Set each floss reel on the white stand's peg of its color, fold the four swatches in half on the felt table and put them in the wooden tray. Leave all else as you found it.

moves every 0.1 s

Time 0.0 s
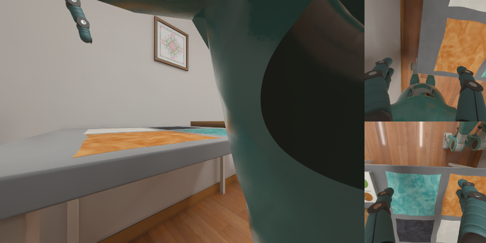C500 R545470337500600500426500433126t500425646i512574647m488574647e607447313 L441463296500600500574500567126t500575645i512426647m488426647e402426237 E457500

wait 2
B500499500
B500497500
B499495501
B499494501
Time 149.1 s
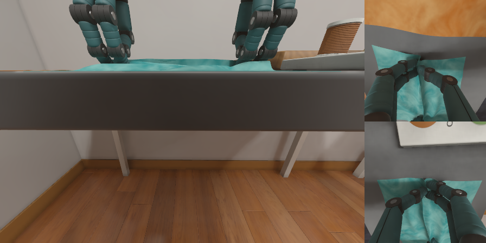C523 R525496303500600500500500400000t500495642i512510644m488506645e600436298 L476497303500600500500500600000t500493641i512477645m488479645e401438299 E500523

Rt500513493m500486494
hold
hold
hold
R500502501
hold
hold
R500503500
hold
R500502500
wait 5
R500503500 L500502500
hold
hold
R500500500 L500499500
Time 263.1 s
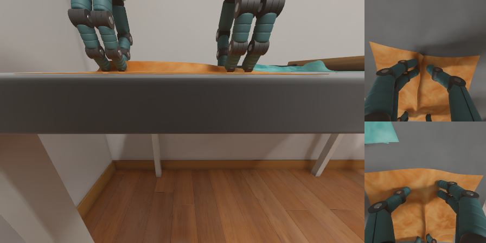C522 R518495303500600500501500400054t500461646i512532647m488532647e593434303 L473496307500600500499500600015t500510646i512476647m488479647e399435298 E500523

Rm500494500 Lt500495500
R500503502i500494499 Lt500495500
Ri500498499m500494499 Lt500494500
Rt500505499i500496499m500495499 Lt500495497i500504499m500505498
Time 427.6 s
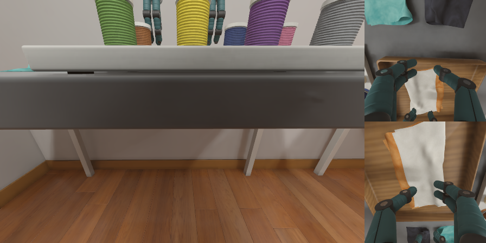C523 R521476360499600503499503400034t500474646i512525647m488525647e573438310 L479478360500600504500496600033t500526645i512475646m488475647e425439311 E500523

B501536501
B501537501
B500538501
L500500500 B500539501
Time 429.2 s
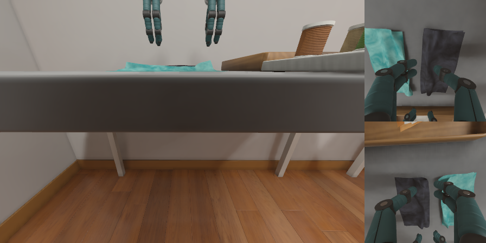C523 R522477359500600503500503400034t500474646i512525647m488525647e576439309 L480479359500600504500496600033t500526645i512475646m488475647e427440310 E500523

B501520500
B500517500
B500514500
B500511500
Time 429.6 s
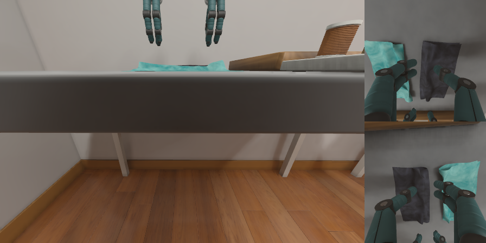C523 R521477359500600503500503400034t500474646i512525647m488525647e574439309 L479479359500600504499496600033t500526645i512475646m488475647e426440309 E500523

B500507500
B500503500
hold
hold
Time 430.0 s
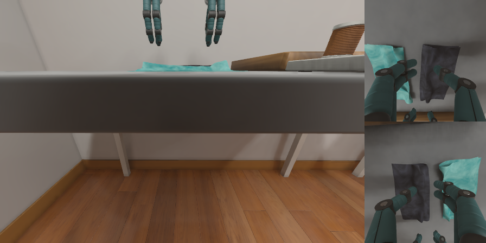C523 R523477359500600503500503400034t500474646i512525647m488525647e576439309 L481478359500600504499496600033t500526645i512475646m488475647e427440309 E500523

R500503499 L500503499
R500506498 L500506498499500500500
R501508497499500500500 L501509497
R501511496498500500500 L501511496499500500500
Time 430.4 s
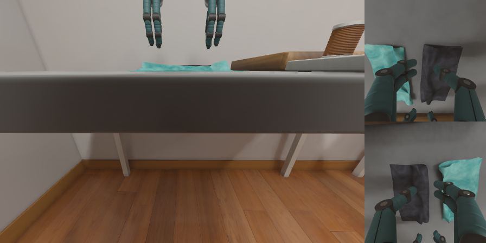C523 R523479359499600502500502400034t500474646i512525647m488525647e577440310 L481481358500600503500497600033t500526645i512475646m488475647e426441310 E500523

R501514495 L501513496498500500500
R501516495498500500500 L501515496
R502516496 L501516495498500500500
R501516496498500500500 L501516496498500500500
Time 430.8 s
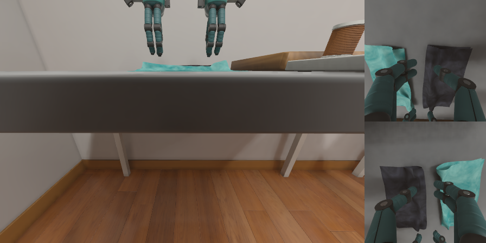C523 R523485357500600500500500400034t500474646i512525647m488525647e579443310 L482487356500600500500500600033t500526645i512475646m488475647e425444310 E500523

R501516497 L501516498498500500500
R500517499498500500500 L500517499498500500500
R500515500 L500514499
R500511500499500500500 L500512500499500500500
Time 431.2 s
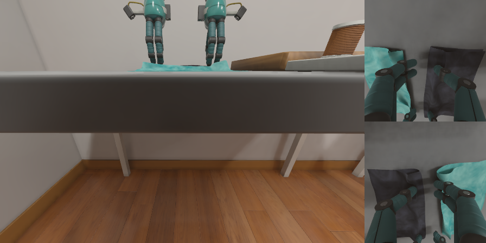C523 R523492356500600497500497400034t500474646i512525647m488525647e580447310 L482494355500600498500502600033t500526645i512475646m488475647e424448311 E500523

R500507500 L500508500
R500505500 L501505500
R500503499
hold
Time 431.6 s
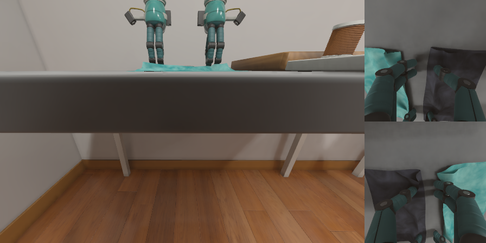C523 R524495356500600497500497400034t500474646i512525647m488525647e580448311 L482497355500600497500503600033t500526645i512475646m488475647e424449311 E500523

R500500500 L500500500
L500500500499500500500
hold
L500500500
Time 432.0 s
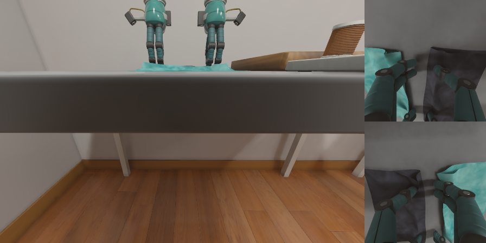C523 R524495356500600497500497400034t500474646i512525647m488525647e580448311 L482497355500600496499504600033t500526645i512475646m488475647e425449311 E500523

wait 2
R500501500
L500501500
R500501500
R500502500 L500502500
hold
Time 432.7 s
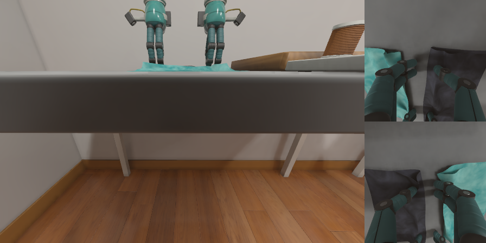C523 R523495356500600497500497400034t500474645i512525647m488525647e581448311 L482497355500600496500504600033t500526645i512475646m488475647e425449311 E500523

L500502500
R500501500
L500502500
hold
Lt500501501
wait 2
R500501501 L500502501
R500501504 L500502504
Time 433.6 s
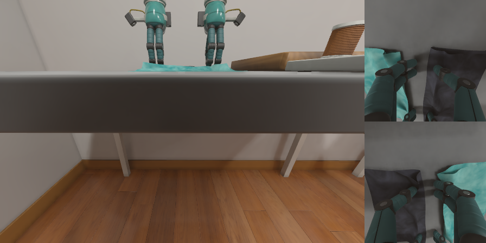C523 R523495356500600497500497400034t500474645i512525647m488525647e580448311 L482497355500600497499503600033t500526645i512475646m488475647e425450311 E500523

R500502507 L500502506
R500501508 L500502508500500500500t500503501
R500501508t500497501 L500502508
R500501508 L500502508t500504501
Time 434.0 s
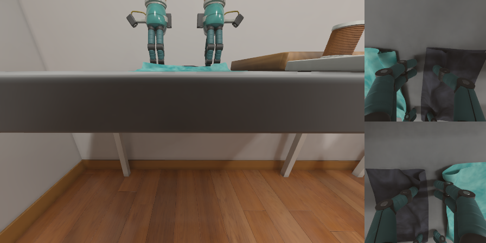C523 R523495359500600497500497400032t500476645i512525647m488525647e578448311 L482497358500600497500503600032t500524645i512475646m488475647e426450312 E500523

R500502508t500496501 L499502508
R501502508 L499501508t500505501
R501502508t500495501 L500502508500501500500
R500502508t500494501 L500502508
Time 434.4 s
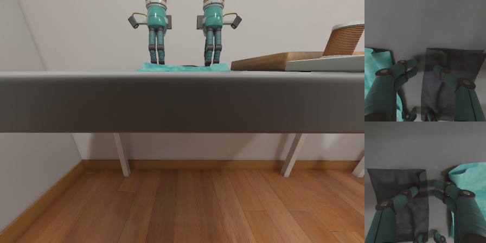C523 R524495362500600497500497400032t500476645i512525647m488525647e576449312 L482497361500600497500503600033t500525645i512475646m488475647e429450312 E500523

R500502508 L500502508t500504501
R500502508500499500500t500494501 L500502508
R500502508 L500502508501500500500t500504501
R500502507t500494502 L500502508
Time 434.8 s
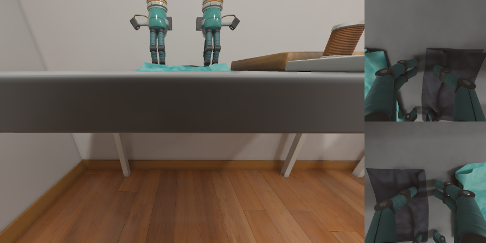C523 R523495365500600497501497400034t500474645i512525647m488525647e574449313 L482497364500600498501502600033t500526645i512475646m488475647e431450313 E500523

R500502506 L500501507
Lt500504501
hold
L499502501
Lt500503500
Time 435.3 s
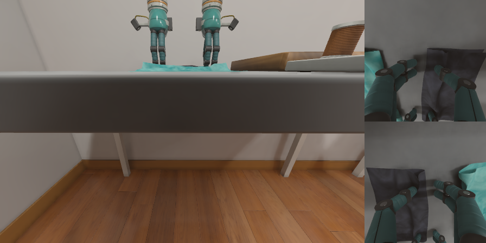C523 R523495366500600497501497400034t500474646i512525647m488525647e572449313 L482497366500600498501502600035t500527646i512475646m488475647e432450313 E500523

L499501501
L500498501t500502500
L500496502
L500496505t500499500
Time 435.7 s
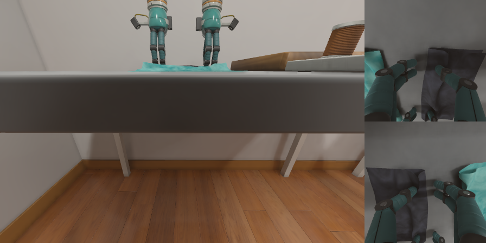C523 R523495366500600497501497400034t500474646i512525647m488525647e572449313 L482496366500600498500502600036t500529646i512475646m488475647e432449313 E500523

L500499506t500498500
L501502506
Rt500494501 L500504505t500498500
L500504504
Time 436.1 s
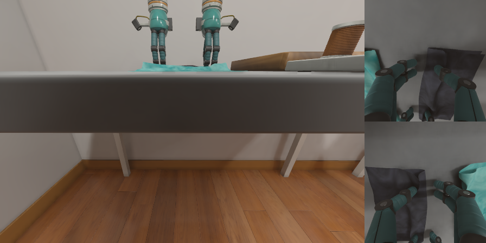C523 R523495366500600497501497400034t500474646i512525647m488525647e572449313 L482497369500600498500502600034t500526646i512475646m488475647e435449313 E500523

L500504502
hold
L500501500
hold
Rt500495501
hold
L500502500
hold
Rt500496501
hold
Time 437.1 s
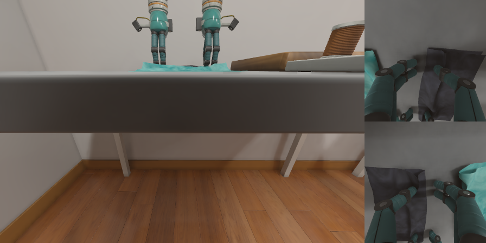C523 R523495366500600497501497400035t500473645i512525647m488525647e572449313 L482497369500600498500502600034t500526646i512475646m488475647e435450313 E500523

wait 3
Rt500504501i500495500m500494500 Lt500495500i500505500m500505500
R501502500500500499500t500505500 L500502499
R501502498t500505500i500495500m500494500 L500502498t500495500m500505500
R500502497500500500500t500506500i500495500m500494500 L500502497t500494500i500505500m500505500
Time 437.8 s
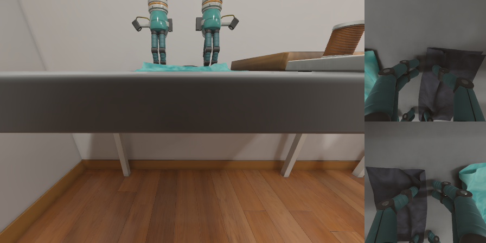C523 R523495366500600498501498400026t500477646i512520647m488519647e573448313 L482497368500600499501501600026t500523646i512480646m488480647e434450313 E500523

R500502497t500506500i500495500m500494500 L500502497i500505500m500505500
R500502497500501500500t500506500i500495500m500494500 L500502497t500494500i500505500m500505500
R500502497t500507499i500495500m500494499 L499502497500499500500t500494500i500505500m500505500
R501502497500500500500t500507499i500495500m500494500 L499501497t500494500i500505500m500505500
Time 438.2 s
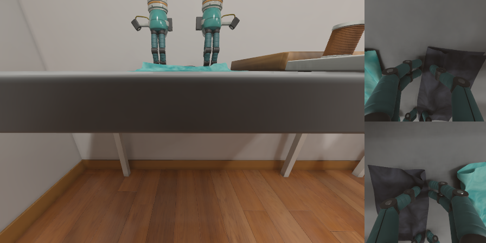C523 R523495365500600499500499400016t500481646i512515647m488513647e574448312 L482497367500600499500501600015t500518646i512485646m488485647e433450313 E500523

R501502496t500507499i500495500m500494500 L500501497t500494499i500505500m500505500
R500502496500500500500t500506500i500495500m500495500 L500501497t500494500i500505500m500505500
Rt500506500i500495500m500494500 L500501497t500494500i500505500m500505500
R500502498t500506500i500495500m500494500 L500501498500500500500t500495500i500505500m500505500
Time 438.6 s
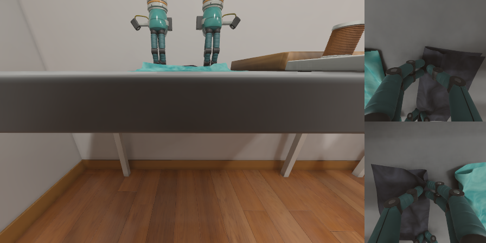C523 R523495364500600500500500400004t500487646i512509647m488507647e575448312 L482497366500600499500501600003t500511646i512491647m488491647e432450313 E500523

R500502497500500500500t500507499i500495500m500494500 Lt500494500i500505500m500505500
Rt500508499i500494500m500494499 L500501499t500494500i500505500m500506500
Rt500502499i500494500 Lt500493500i500505500m500506500
Rt500507497i500497498m500495498 Lt500497499i500501500m500502500
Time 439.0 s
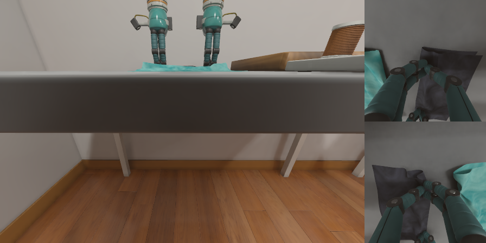C523 R523495363500600500500500400000t500490647i512504648m488501647e576448312 L482497366500600499500501600000t500506647i512496647m488497647e431450313 E500523

R500502500t500514493i500491495m500490495 L499502500500500500500t500489495i500507497m500508497
Rt500521489i500486492m500486492 Lt500482490i500514493m500514493
Rt500523488i500484492m500484492 Lt500477486i500518491m500517490
Rm500486492 Lt500480488i500516492
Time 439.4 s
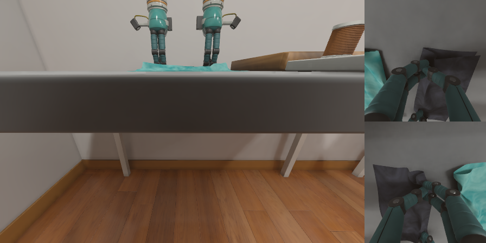C523 R523495363500600500500500400000t500499643i512501645m488495644e576448312 L482497366500600499500501600000t500501644i512499646m488501646e431450313 E500523

Rt500517490 Lm500515492
Rm500489494
hold
Lm500514492
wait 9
R500497500t500514492m500489494 L500497500i500514492
R500493501t500507495i500498498m500496497 L500494501t500489493i500508495m500507495
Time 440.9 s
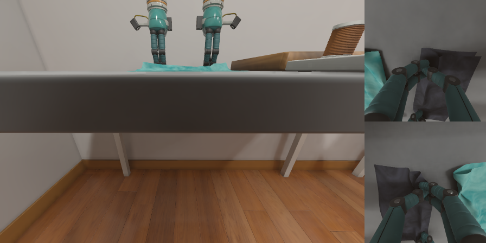C523 R523495363500600500500500400000t500500643i512496643m488496644e576448312 L482497366500600499500501600000t500501644i512500646m488501646e431450312 E500523

R499489503503500500500t500495500i500510502m500508501 L501489503502500500500t500503499i500496499m500495499
R499487505505500500500t500486502i500517503m500517502 L501487505505500500500t500513501i500488501m500487501
R499486509508500500500t500486503i500517504m500517503 L501486508508500500500t500513501i500488501m500487501
R498486512509500500500 L501486511510500500500
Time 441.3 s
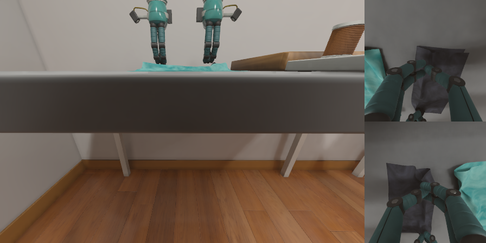C523 R523490366500600507500507400000t500499640i512499641m488501643e576445311 L482492368500600506500494600002t500510644i512491646m488491646e431447312 E500523

R498488515510500500500i500515505 L502488515511500500500t500505501
R498492517511500500500t500488504i500515505 L503491516510500500500
R498497518511500500500 L503497518510500500500
R498503518510500500500i500502501 L502502518511500500500
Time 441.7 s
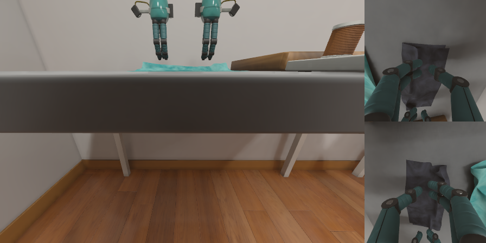C523 R522486373500598522500522402012t500485645i512514646m488514647e576444311 L483488375500598521500479598012t500515645i512486647m488486646e431445311 E500523

R498509516510499500500 L502509515511500500500
R498513512509499500500 L501513512510500500500
R499514507506500500500 L501514508
R500513503 L500512504
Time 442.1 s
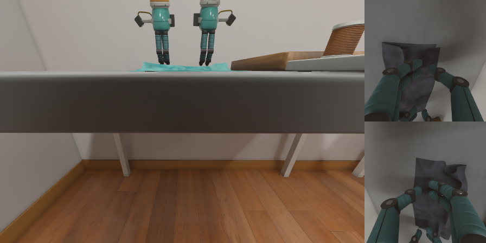C523 R522491379500594534500534406013t500484645i512514647m488514647e577446311 L484492381500594534500466594012t500515645i512486647m488486646e429447312 E500523

R500509501 L500509501
R500505501 L500506500
R500503500 L500503500
hold
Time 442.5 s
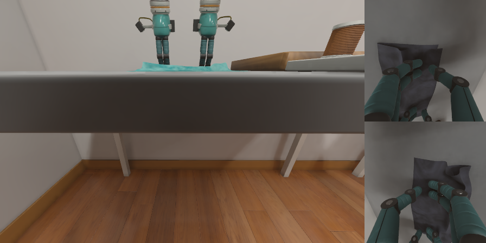C523 R522493379500594534500534406013t500484645i512514647m488514647e578448311 L484495381500594534500466594012t500515645i512486647m488486646e429449312 E500523

hold
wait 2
R500501500 L500501500
L500502501
R500502501
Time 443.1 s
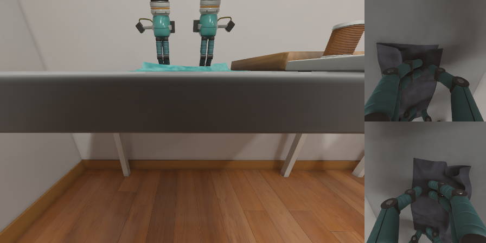C523 R522494379500594534500534406013t500484645i512514647m488514647e578448311 L484496382500594534500466594012t500515645i512486647m488486646e429449312 E500523

R500502501 L500501501
L500502501
R500502500
R500502501 L499502500
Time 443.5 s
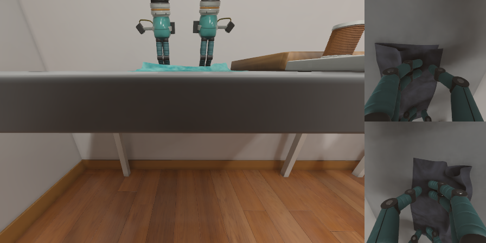C523 R522494379500594534500534406012t500485645i512514647m488514647e578448311 L484496382500594534500466594012t500515645i512486646m488486646e429449312 E500523

R500502501
Ri500500499
L500501501
Li500499501
Ri500501500 Lm500500501
R500501502 L500501502
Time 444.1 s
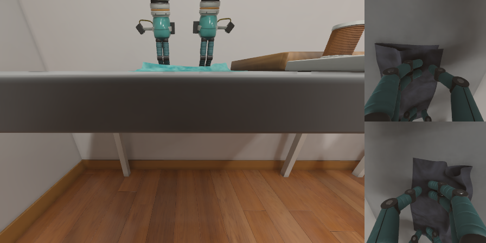C523 R522494380500594534500534406012t500484645i512514646m488513646e578448312 L484496382500594534500466594012t500515645i512487646m488486646e429450312 E500523

R500501505i500500501 L500501504
R500501506 L500501506
R500501506 L500501506m500499500
R500500507 L500501506i500498500
